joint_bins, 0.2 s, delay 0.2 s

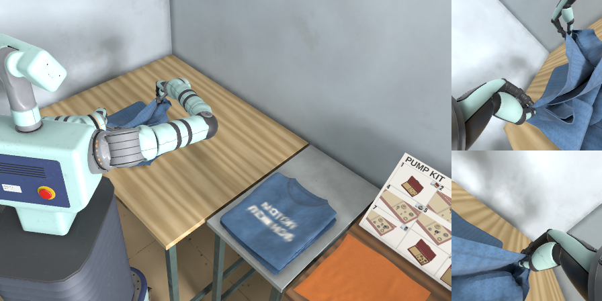R joints 61 55 -59 80 94 -30 1, 640 -185 128, 23 26 -94, 77 54 34, 0, tips 11 35 105, 19 40 105, 3 42 106. L joints 56 13 -68 111 63 -163 161, 438 -16 124, 36 10 -93, -89 -26 -38, 0, tips 14 -34 103, 18 -46 105, 4 -46 104. Torso joints 259. Base. Camera -724 -577 1174, 72 5 -69, 12 -99 5

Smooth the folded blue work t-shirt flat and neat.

127 130 129 130 129 129 127 0 128 128 128 128 128 128 128 128 128 127 126 129 127 128 125 128 0 128 128 128 128 128 128 128 128 128 128 155 158 128
